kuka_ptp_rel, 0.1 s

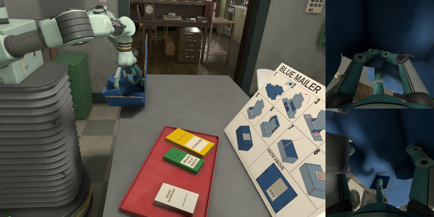R joints 110 14 -106 88 -99 96 -80, 512 -27 912, 0 0 -100, 51 -86 0, 126, tips 0 -71 149, 64 36 148, -59 33 149. L joints 106 33 -111 108 -121 73 -90, 555 115 862, 36 -12 -92, -81 -53 -25, 0, tips 0 7 146, 7 0 145, -3 -8 145. Torso joints 247. Base. Camera 583 -1014 1308, 9 88 -47, 100 -8 4

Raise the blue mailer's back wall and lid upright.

R: PTP_REL {A1 0.50, A2 2.24, A3 0.98, A4 1.90, A5 0.34, A6 -0.11, A7 3.32}
R: GRIP(124.7)
R: SET_thumb({thumb_x 0.0, thumb_y 9.0, thumb_z -0.8})
R: SET_index({index_x -6.5, index_y -3.3, index_z -0.5})
R: SET_middle({middle_x 7.6, middle_y -3.8, middle_z 0.0})
L: PTP_REL {A1 0.20, A2 -0.66, A3 -0.38, A4 -0.66, A5 0.31, A6 0.79, A7 -0.37}
L: GRIP(24.8)
